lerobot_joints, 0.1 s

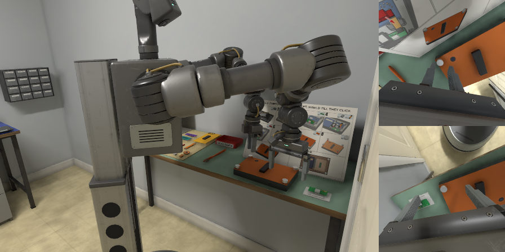R joints 102 11 -118 99 -63 8 142, 511 -105 882, 0 0 -100, -56 83 0, 110. L joints 102 16 -116 110 -65 3 2, 469 123 881, 0 0 -100, 0 -100 0, 30. Torso joints 715. Base. Camera 83 -805 1299, 11 95 -30, 99 -13 -4
{"right_j1.pos": 102.1, "right_j2.pos": 11.4, "right_j3.pos": -117.6, "right_j4.pos": 98.7, "right_j5.pos": -63.4, "right_j6.pos": 8.0, "right_j7.pos": 142.0, "right_grip.pos": 100, "left_j1.pos": 101.9, "left_j2.pos": 15.6, "left_j3.pos": -116.1, "left_j4.pos": 110.1, "left_j5.pos": -64.6, "left_j6.pos": 3.2, "left_j7.pos": 2.5, "left_grip.pos": 27, "t1.pos": 715.2, "forward.pos": 0.0, "left.pos": 0.0, "turn_left.pos": 0.0}

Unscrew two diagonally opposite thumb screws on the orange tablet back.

{"right_j1.pos": 101.4, "right_j2.pos": 11.0, "right_j3.pos": -117.8, "right_j4.pos": 98.0, "right_j5.pos": -63.2, "right_j6.pos": 7.5, "right_j7.pos": 141.8, "right_grip.pos": 64, "left_j1.pos": 102.2, "left_j2.pos": 15.4, "left_j3.pos": -116.8, "left_j4.pos": 109.9, "left_j5.pos": -63.9, "left_j6.pos": 3.4, "left_j7.pos": -6.0, "left_grip.pos": 27, "t1.pos": 715.2, "forward.pos": 0.0, "left.pos": 0.0, "turn_left.pos": 0.0}
